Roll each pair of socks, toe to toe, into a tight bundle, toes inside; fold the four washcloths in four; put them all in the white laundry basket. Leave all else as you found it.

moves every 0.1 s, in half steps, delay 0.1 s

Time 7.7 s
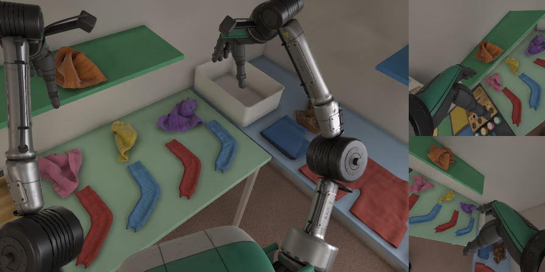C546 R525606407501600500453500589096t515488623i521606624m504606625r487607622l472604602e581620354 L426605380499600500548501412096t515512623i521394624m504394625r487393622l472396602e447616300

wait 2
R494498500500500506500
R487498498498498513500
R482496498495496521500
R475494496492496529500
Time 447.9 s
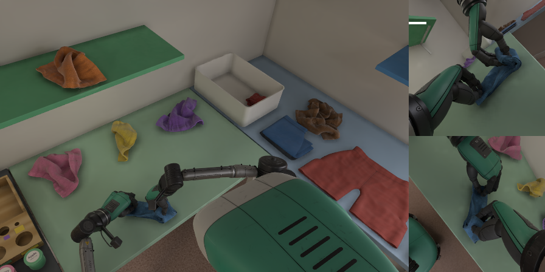C546 R484744387527595485417530546002t516541623i520559626m503558625r487554622l472556610e573700402 L456749393526587543454550427000t515460624i521447625m504447625r487451622l472450609e459727279

R499502501512500522500t502521491i501483494m501494498
R500500500511500520500t502518492i501484495
R499502499509500519500t500513495i499488496m500495498r500501500l500502500
R500502500509500519500t499502499i498495498m500499499r500505500l500506500
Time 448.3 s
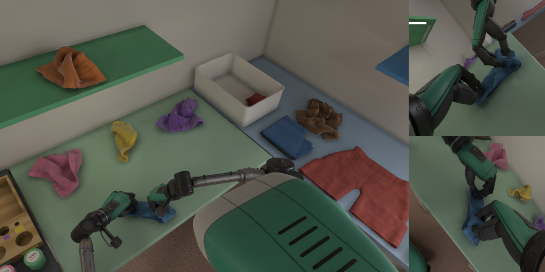C546 R483745388511599494413513548003t517541623i522559626m504559625r487553622l472554610e580702402 L456749393526587543454550427000t515460624i521447625m504447625r487451622l472450609e459727279

R500502500511500517500t498493501i499500499m500501500r500507499
R500502500511500517500l500506500
R500502500511500517500t499491501i500504499m500504500r500506500l500506500
R500502500509500519500t499493501m500503500r500503500
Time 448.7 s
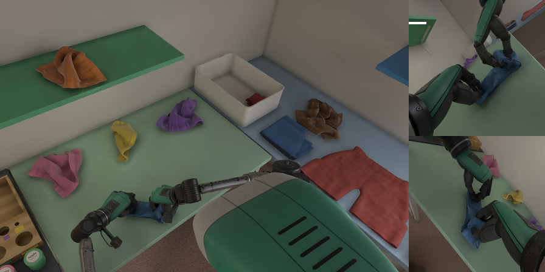C546 R482745388498600501412498548010t515535624i521559625m504560625r487560621l472561610e586703401 L456749393526587543454550427000t515460624i521447625m504447625r487451622l472450609e459727279

R499502501509502519500t500492501i500505500m500504500r500504500l501505500
R499500501511502517500t500497500r500503500
R499498501509500516500t500498500i500503501m500503500r500504500l500504500
R499498501509500516500i500502500m500503500r500503500e519500496
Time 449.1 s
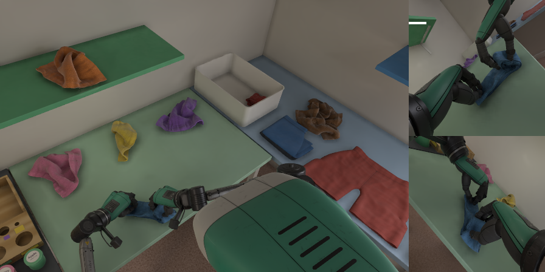C546 R481745389485598509414482548022t515528625i521565625m504564625r487564621l473567609e591705399 L456749393526587543454550427000t515460624i521447625m504447625r487451622l472450609e459727279

R497500503509500516500t500498500i500503500m500504500r500504500l500504500
R499500501509500516500i500502500m500502500r500502500l500502500
R500498500508500514500t500496500i500504500m500503500r500504500l500504500
R500496500508500514500t500498500i500502500r500502500l500502500
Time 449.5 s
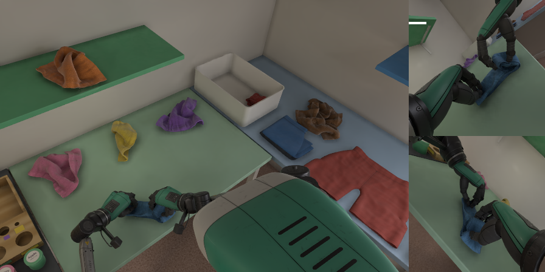C546 R481745389473595515417469546027t515526624i521568625m504568625r487568621l472570610e595706398 L456749393526587543454550427000t515460624i521447625m504447625r487451622l472450609e459726279

R499496501507500513500t500496500i500504500m500504500r500504500l500504500
R499496501507500513500t500498500i500502500m500502500r500502500l500502500
R499498501507500513500t501496500i500504500m500504500r500504500l500504500
R500498500507500513500t501498500i500502500m500502500r500502500l500502500
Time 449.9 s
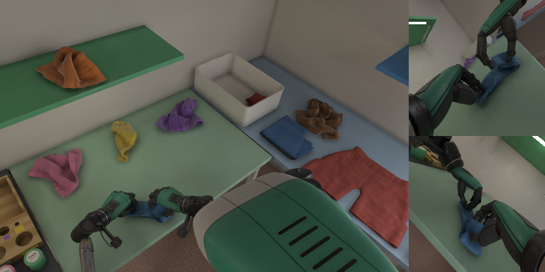C546 R480744389464591520420459544034t514522624i521571625m504571625r487572621l472574610e598707397 L456749393526587543454550427000t515460624i521447625m504447625r487451622l472450609e459726279

R500496500505500512500t500495500i500504500m500504500r500504500l500504500
R500496500507500510500m500503500
R499498501504500507500
Rt500499500
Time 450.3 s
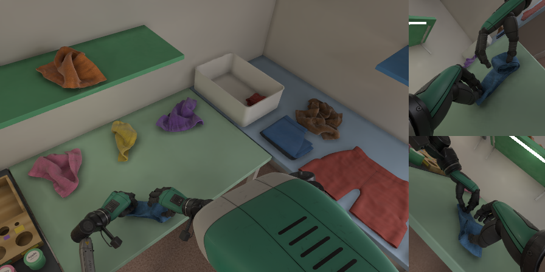C546 R480743389457587523424451542043t515518624i521576625m504576625r487576621l472578610e601709395 L456749393526587543454550427000t515460624i521447625m504447625r487451622l472450609e459726279

R500500500
hold
R501500499501502501500t500501500r500498500l500499500
R503500497504504507500t501506500i500497500m500498500r500494500l500494500
R507500496508504512500t500503500i500498500m500497500r500498500l500499500
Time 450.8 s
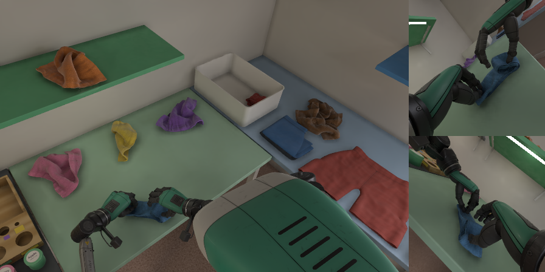C546 R480743390456587524424450542043t515518624i521576625m504576625r487576621l472578610e601709394 L456749393526587543454550427000t515460624i521447625m504447625r487451622l472450609e459726279

R509502495511506515500t500506499i500497499r500495500l500495500
R509502495511506517500t501514497i499492499m500495499r500496500l500496500
R507502496511506517500t500503500i500496500m500496500r500497500l500497500
R509502497509506516500t500506499i500497500m500497499r500497500l500497500e508514485
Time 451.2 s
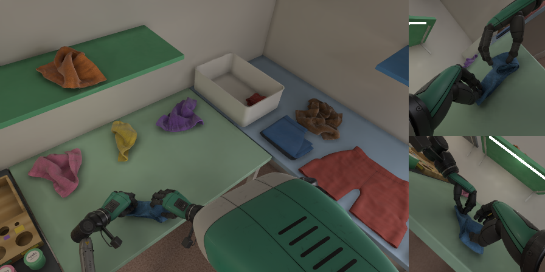C546 R481743389448580531432440541031t515525624i521571625m504573625r487570622l472573610e604713390 L456749393526587543454550427000t515460624i521447625m504447625r487451622l472450609e459726279

R507504496509506513500t499496501m500499500e505512487
R506506497508506512500t500500501i500499500r500496500l500495500e502512487
R504504496507506510500t501510498i500494499m500497500
R504504496505506509500t500502501i500497501m500496501r500496500l500496500
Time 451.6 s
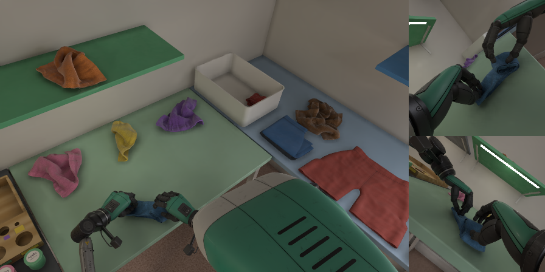C546 R482744388442572539440430540026t515528624i521568625m504570625r487567622l472569610e606715387 L456749393526587543454550427000t515461624i521447625m504447625r487451622l472450609e459727279

R506504497508506509500t500501501i500497501
R504504496508504509500t499499501i500498500m500495500r500496500l501496500
R504504496507504510500i500495500m500494500
R503504497504504507500t501511496i500493498m500496498r500496500l500496500
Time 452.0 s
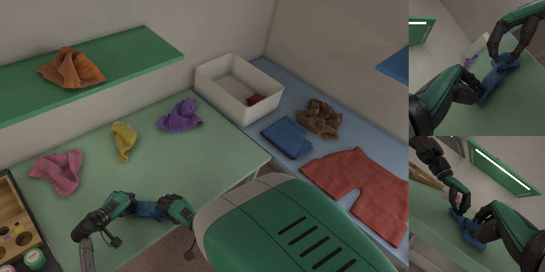C546 R483744388439565544447424538018t515531624i521564625m504565626r487563622l472565610e606718385 L456749393526587543454550427000t515460624i521447625m504447625r487451622l472450609e459727279

R503502500496504496500t502523491i499488496m500495497r500496500l500497500
R499500501486502483500t503526489i499486495m500494497l500497500
R497496503484500477500t502516494i500492497m500496499
R497496500482498475500t502508497i500493498
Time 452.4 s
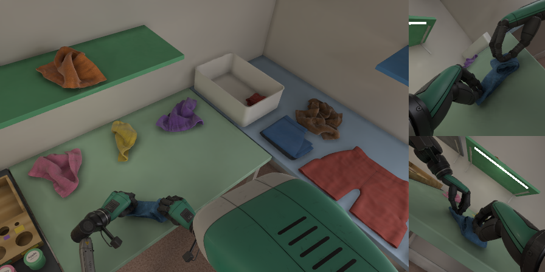C546 R484745388442568544446427542000t516547619i520556623m504558623r487558622l472560610e606719384 L456749393526587543454550427000t515460624i521447625m504447625r487451622l472450609e459727279

R499498501481498477500t499484506i500504502m500504503r500503500l500503500
R499498501489500485500
hold
Rt500495501
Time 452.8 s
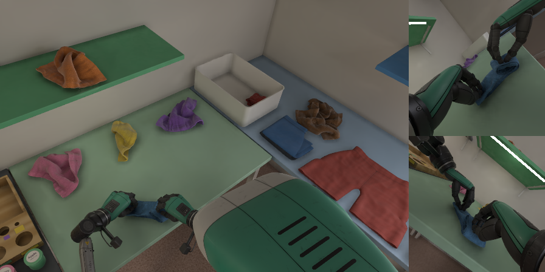C546 R484745388453581535435441548005t515539623i521559625m504559625r487560622l473562610e604717387 L456749393526587543454550427000t515460624i521447625m504447625r487451622l472450609e459727279

hold
R500500500499500499500 L500500500
R499500501492500491500
R497500503485500481500
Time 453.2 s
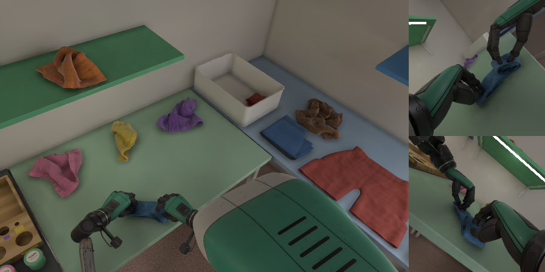C546 R484745388454582535435442549011t515534624i521560626m504560625r487561622l472563610e603717387 L456749393526587543454550427000t515460624i521447625m504447625r487451622l472450609e459727279

R494500503481500474500
R494498503480498472500
R494498503478498474500
R496500501480500475500
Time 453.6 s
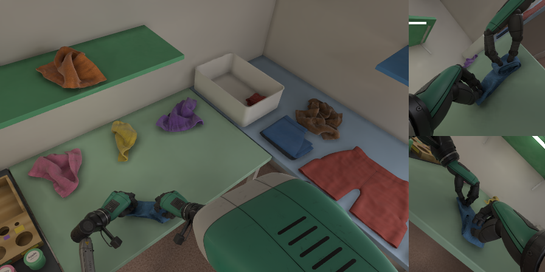C546 R483745388470593523426462556011t515534624i521560626m504560625r487561622l472563610e598715390 L456749393526587543454550427000t515460624i521447625m504447625r487451622l472450609e459727279

R494500503481500474500
R496500504480500472500e460486518
R494500503478500474500
R496500504480498475500
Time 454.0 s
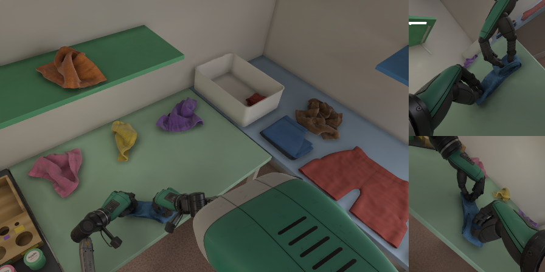C546 R483746388489599508421486560011t515534624i521560626m504560625r487561622l472563610e591713394 L456749393526587543454550427000t515460624i521447625m504447625r487451622l472450609e459727279

R496502504481498474500
R494502503481500474500t500498501i500501500m500501500r500501500l500501499
R494500503480500475500
R496498504481500477500t500498500i500502500m500502500r500502500l500502500
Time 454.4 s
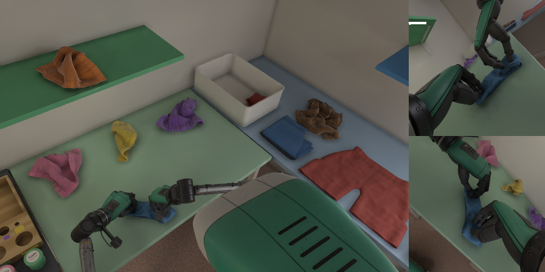C546 R482746388508599494420510560013t515533625i521561626m504561625r487561621l473563609e582711395 L456749393526587543454550427000t515460624i521447625m504447625r487451622l472450609e459727279

R496498504482500475500
R496498504482500475500
R496498501481500477500t500498500i501503500m500502500r500502500l500501500
R496498501482500478500m500503500l500502500
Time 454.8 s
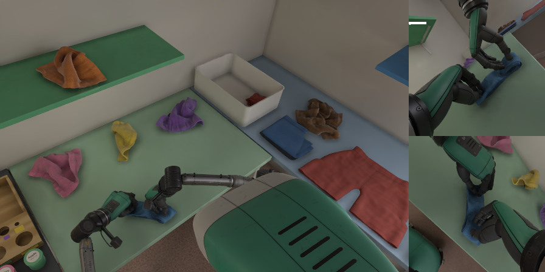C546 R482746389526595481424532557015t515532624i521562626m504562625r487562621l472565609e572709396 L456749393526587543454550427000t515460624i521447625m504447625r487451622l472450609e459727279

R500498500489500485500t500496500i501506499m500505499r500504500l500504500 L501500499
R506498495t500498500i500504500m500504500r500502500l500502500 L503500497500502500500
R509498492t500495500i500508499m500507500r500505500l500505500 L504500499
R510498493501502501500l500503500 L504500499
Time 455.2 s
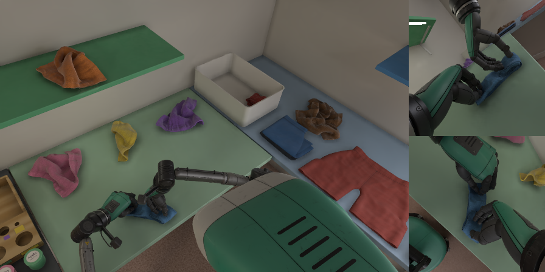C546 R483745388534590474428543554023t514528624i521567625m504567625r487566621l472568609e567708395 L456749392526587543453550427000t515460624i521447625m504447625r487451622l472450609e459727279

R510498493t501494500i500508500m500509500r500506500l500506500 L504500499
R509498492m500506500l500503500 L503500497499502499500
R507498493501502501500t500494500i499507500m500508500r500506500l500506500 L504500499
R509498495t500496500i499505500 L504500499500502500500
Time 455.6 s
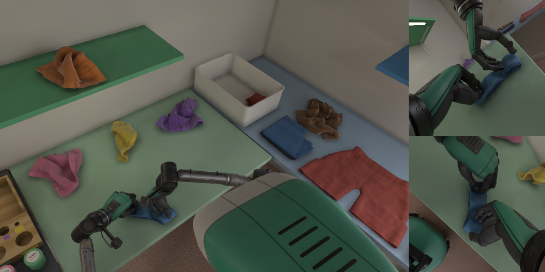C546 R485745386533591475428541555037t515523624i521575625m504575624r487572621l472573609e569709396 L457749392527587542453550427000t515461624i521447625m504447625r487451622l472450609e459727279

R510498493t500494500i499507500m500507500r500505500l500506500 L506500497
R509498492500500500500m500505501 L504500496
R512502489507502507500t500495500i500506501m500506501r500504500l500504500 L506500497500502500500
R516506485514504515500t500496500m500505501r500504500l500504500 L506500497
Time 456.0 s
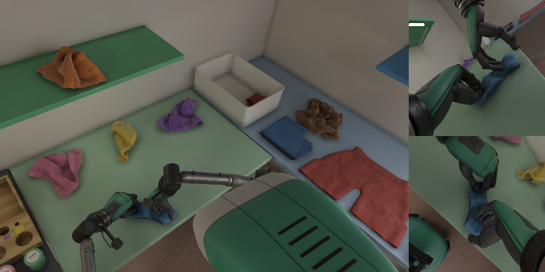C546 R486744385531592476428540557050t515517624i520582625m504582625r487577621l472580609e571709396 L458749391527587542452550428000t515461624i521447625m504447625r487451622l472450609e459727278

R519508482516504520500t500496500i500504500r500504500l500504500 L507500496500504500500
R519508482518504522500t500496500i500503500m500504500r500504500l500504500e550506500 L509500495
R518510484518502522500 L510500496500504500500
R518510484516502520500t500496500i501503500m501503500r500504500l500503500 L510500496
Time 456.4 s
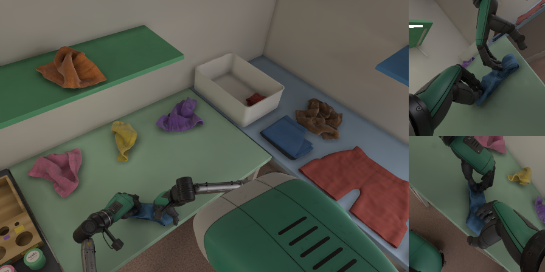C546 R490745382516598487425520562060t515512624i521587625m504587625r487582621l472585610e580711396 L460749391528587541451550429000t515461624i521447625m504447625r487451622l472450609e460727278

R519510482516504520500 L507500496500504500500
R519508482519504520500i501500500 L507502496
R515510484519504520500m500499500 L509500495500502500500
R512512486519502520500i500498500m500498500 L509500495500504500500
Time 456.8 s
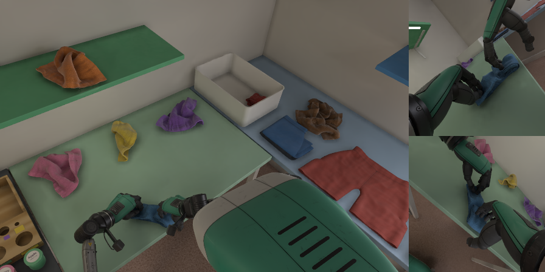C546 R493747379500600501424500566065t515509624i522589625m505589625r487586621l472587609e589713394 L461749390529587540449550430000t515461624i521447625m504447625r487451622l472450609e460727278

R510512488520502522500i500497500m500497500 L507500496
R512512489520504522500 L509500497500502500500
R512512489520504522500i499497500m499497500 L510500496500504500500
R510512488519502523500m499497500 L509500495
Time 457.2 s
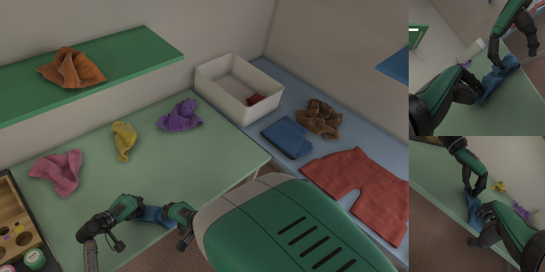C546 R494749377484598515428478566063t515509624i522587625m505587625r487586621l472587610e597715391 L463749389530587540447550431000t515461624i521447625m504447625r487451622l472450609e460727277

R510514488520502522500i499498500 L507500496500504500500
R509514489522504523500i500498501e522508485 L507500496
R509514489522504523500m500498501 L507500496500502500500
R509514492523504525500 L509502495500504500500
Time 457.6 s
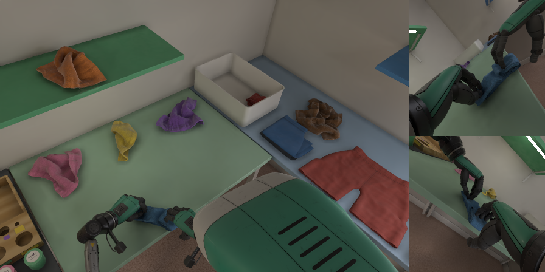C546 R496751376468590530435456562062t515509624i521585626m504586625r487586621l472587610e603717387 L465749388531587539446550433000t515461624i521447625m504447625r487451622l472450609e460727277

R509514492525504524500m500498500 L510500496
R507514490525504524500 L510500496500504500500
R507514490525504524500 L509500495
R507514490525502524500 L507500496500504500500
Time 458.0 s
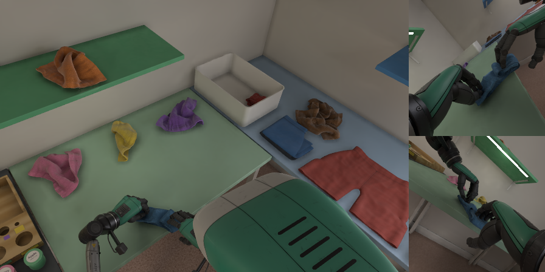C546 R497753374455576546446435554061t515509624i521585626m504585626r487586621l472587610e606720383 L467749387532587538444550434000t515461624i521447625m504447625r487451622l472450609e460728276

R504510493515502516500i500499499 L506500497
R502504496505500506500 L503500500
Ri500500499m501499500
hold
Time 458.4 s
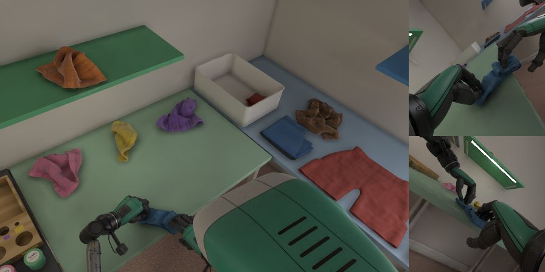C546 R498754373448567553453426548061t515509624i521584625m504585625r487586621l472587610e606722380 L468749386533587538443550435000t515461624i521447625m504447625r487451622l472450609e460728276

Rt500502500i500498500m500498500r500498500l501499500
R499500501503500503500t500504500i500497501r500493500l501494500
R497500503505500506500t500501500r500498500l500499500
R497500503505500506500t500503500i500498500r500496500l500496500
R497498503507500507500t501512499i500493499m500496499r500496500l500496500
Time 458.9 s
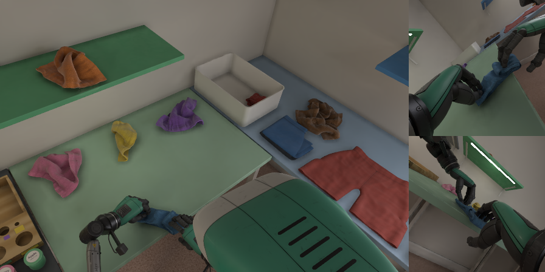C546 R498754374447565554455424546057t515511624i521583626m504583625r487581621l473583610e606722380 L468749386533587538443550435000t515461624i521447625m504447625r487451622l472450609e460728276

R498498504507500507500t500504500i500497500m500495500r501497500l500497500
R497498503507500507500t500504500i500497500m500498500r500496500l500496499
R497500503507502504500t500513498i500491499m500494499r500495500l500495499
R497500503507502504500t500503500i500496500m500496500r500496500l500498500
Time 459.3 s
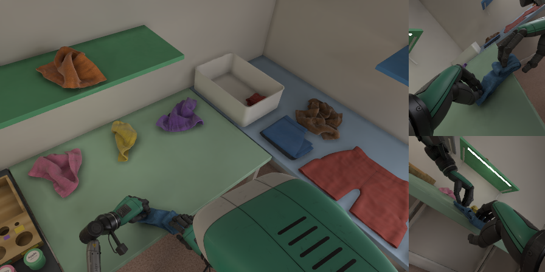C546 R497753374443559557459419542047t515517624i521579625m504580625r487578622l473580610e605723379 L468749386533587538443550435000t515461624i521447625m504447625r487451622l472450609e460728276

R497498503505500506500i500496500m500495500r500497500l500498500
R497496503t500498501i500496501m500496501r500496500l500497500
R500496503503500503500i500496500m500495500r500497500e496496507
R500496503t500506499m500498499r500496500l500496500
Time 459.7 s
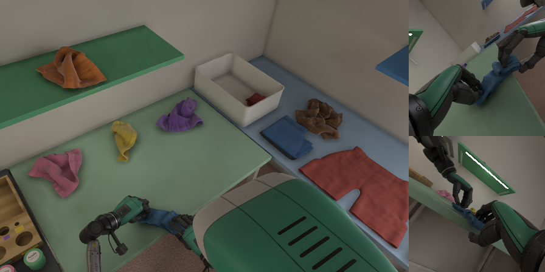C546 R496753375442555560462416540037t515521624i521574625m504575625r487573622l473575609e604723379 L468749386533587538443550435000t515461624i521447625m504447625r487451622l472450609e460728276

R497496503501500501500t501517496i500491498m500495499r500495500l500495500
R497496503503500503500t500503500i500495500m500496500
R499496501t499499501
R499496501503500503500t499495502i500501501m500501501r500498500l500498500
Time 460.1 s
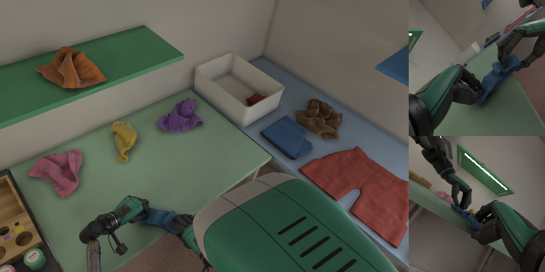C546 R496752376441553561463415538020t516533622i521567625m504570625r487568622l473570609e603723380 L468749386533587538443550435000t515461624i521447625m504447625r487451622l472450609e460728276

Rt501511497i500494498m500497499r500496500l500496500
Rt502524492i500487496m500494498r500496500
Rt502520494i500489497r500496500l500497500
Rt501507498i500495499l500498500
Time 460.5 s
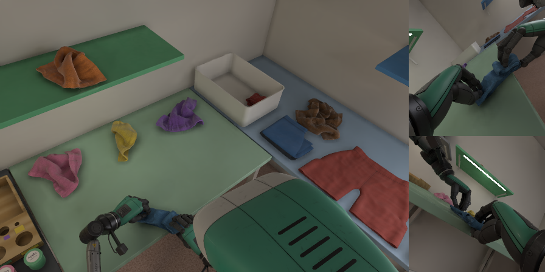C546 R496751376440551562465414537011t516538621i521563624m504567624r487564622l472566609e603723380 L468749386533587538443550435000t515461624i521447625m504447625r487451622l472450609e460728276

Rt500499501i499496499m500499500r500498500l500498500
Rt500501500i499495499m500498500r500498500l500498500
R500498500499500499500i500494499r500498500l500498500
R499498501t500504499i500494499m500497500r500498500l500498500
